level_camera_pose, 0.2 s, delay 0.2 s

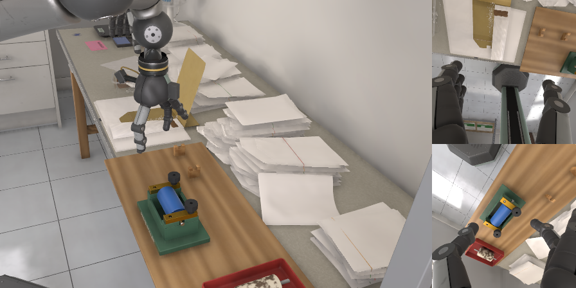R -104 493 818, 0 100 -1, 42 1 91, 87, tips 0 -52 145, 23 102 129, 0 52 146, -23 99 132. L -218 405 1177, 0 100 0, 48 0 -88, 126, tips 0 76 145, 23 -74 147, 0 -74 147, -23 -74 147. Base. Camera 726, 3 53 85, 100 -6 0
R474623454500600499542501591087t500500500i500500500m500500500r500500500 L445601544500600500548500412126t500500500i500500500m500500500r500500500 B500500500

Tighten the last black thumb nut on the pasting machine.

R474623454500600499542501591122t500482501m500519500r500504497 L446601544
